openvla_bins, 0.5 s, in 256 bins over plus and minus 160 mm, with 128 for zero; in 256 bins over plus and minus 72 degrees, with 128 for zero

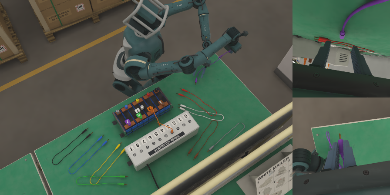R 526 -293 1691, 23 28 93, 60 71 -36, 10. L 351 -150 1842, -28 95 16, 93 31 -21, 44. Base. Camera 1617, -4 -46 -88

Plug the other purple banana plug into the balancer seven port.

128 128 128 128 128 128 0 126 137 132 128 125 123 79 128 128 128
